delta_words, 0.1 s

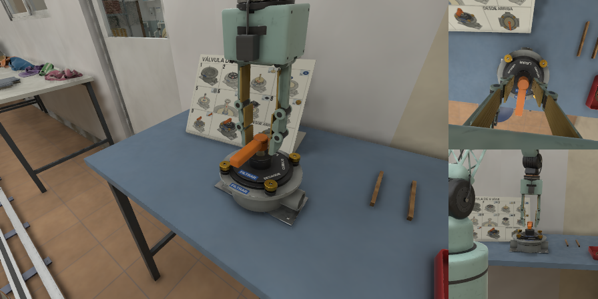R 65 241 412, 0 100 0, 79 0 -62, 55. Base. Camera 406, -3 54 84, 100 6 0

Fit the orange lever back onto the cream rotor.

R up 10 open 36 B500500500
